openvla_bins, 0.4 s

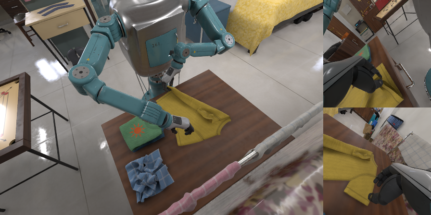R 88 109 686, 13 57 81, 99 -9 -9, 32, tips 15 24 124, 21 70 126, 4 70 126. L 45 -117 876, 14 56 82, 73 -62 29, 0, tips 15 -42 122, 20 -57 124, 4 -57 124. Base. Camera 1430, -12 -58 -81

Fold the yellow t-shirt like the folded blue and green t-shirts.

128 128 128 128 128 128 85 128 128 128 128 128 128 128 128 128 155 95 127 126 138 150 0 128 128 128 128 128 128 128 128 128 128 128 128
